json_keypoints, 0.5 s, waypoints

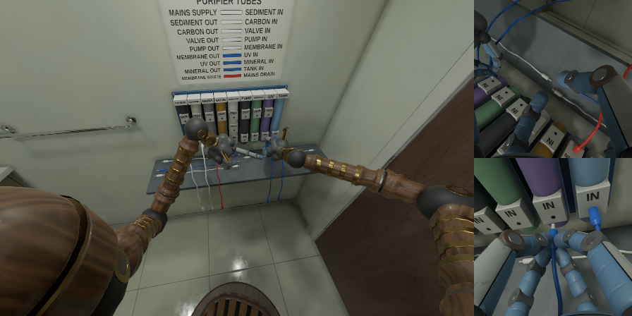R 869 34 994, 77 47 -42, -7 -60 -80, 8, tips 0 -14 179, 15 1 179, 0 13 179, -13 0 179. L 654 180 1040, 44 -35 -83, -89 -5 -45, 25, tips 0 22 179, 144 0 159, 0 -22 178, -146 0 158. Base. Head 15 44. Camera 117 22 1587, 69 19 -70, 26 -97 0
{"right": {"points": [775.7, -23.0, 1044.3, 869.6, 42.1, 1004.9, 867.6, 25.6, 982.7], "thumb": [0.0, -13.8, 179.1], "index": [14.7, 0.9, 179.4], "middle": [-0.4, 13.5, 179.2], "ring": [-12.9, 0.1, 178.9]}, "left": {"points": [601.8, 222.7, 1139.7, 634.3, 179.4, 1030.3, 674.2, 181.6, 1050.4], "thumb": [0.0, 22.3, 178.7], "index": [144.5, 0.4, 159.0], "middle": [0.4, -22.0, 178.4], "ring": [-145.7, -0.2, 157.9]}, "base": [0.0, 0.0, 0.000], "head": [0.263, 0.766]}

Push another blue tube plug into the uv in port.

{"right": {"points": [781.3, -20.5, 1044.4, 874.8, 42.2, 1001.8, 873.4, 30.3, 985.8], "thumb": [0.0, 1.4, 169.9], "index": [-8.5, -0.1, 165.3], "middle": [-0.3, -8.7, 165.1], "ring": [8.2, 0.1, 165.8]}, "left": {"points": [601.8, 222.7, 1139.7, 634.5, 179.4, 1030.3, 674.0, 181.6, 1050.3], "index": [145.6, 0.4, 158.1], "middle": [0.4, -22.3, 178.6], "ring": [-145.6, -0.2, 158.0]}, "head": [0.261, 0.767]}
